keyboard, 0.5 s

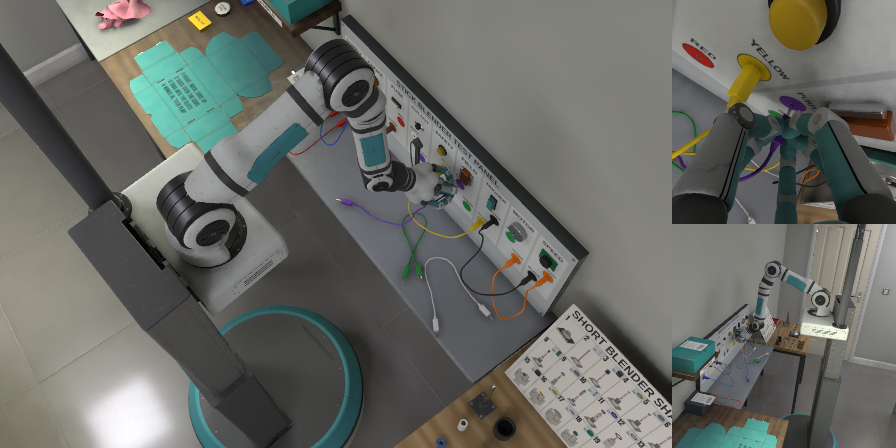R 182 1482 845, 73 66 18, 35 -14 -93, 6, tips 0 -10 141, 6 -2 139, 6 8 140, -4 13 143, -11 -9 143. Base. Camera 1692, -6 89 45, 100 7 0

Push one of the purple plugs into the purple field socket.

> d2 w1 z4 thumb 0 6 -5 index -7 2 -9 middle -4 -6 -9 ring 3 -7 -10 little 7 3 -10
